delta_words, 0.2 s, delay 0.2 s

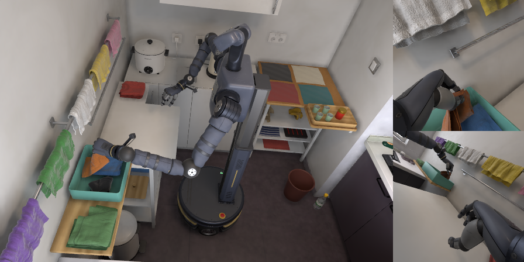R -80 1237 1381, -40 85 -35, -65 -53 -55, 35, tips 15 12 124, 15 81 125, 6 44 74, -10 40 66, -21 39 60. L -388 1145 916, -44 82 37, 82 54 -21, 0, tips 15 -38 125, 17 -53 126, 6 -45 63, -10 -43 56, -22 -42 51. Base. Camera 1370, 7 73 68, 100 -9 0

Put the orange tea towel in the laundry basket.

R right 0 close 1t500500500i501500501m500500500r500500500l500500500 L right 16 down 16 away 1 cw 1 tipright 6t503472488i505530485m500500501r500500500l501501500 B500500500
